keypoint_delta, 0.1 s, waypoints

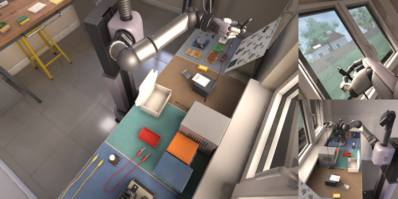R 321 395 520, 100 4 0, 1 -13 -99, 2, tips 14 28 91, 15 48 91, 6 38 53, -8 37 46. Base. Camera 1003, -4 86 51, 100 4 0

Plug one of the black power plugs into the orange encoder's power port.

R571500568496499519500501529t501505498i501495498m500500500r500499501 B472468454
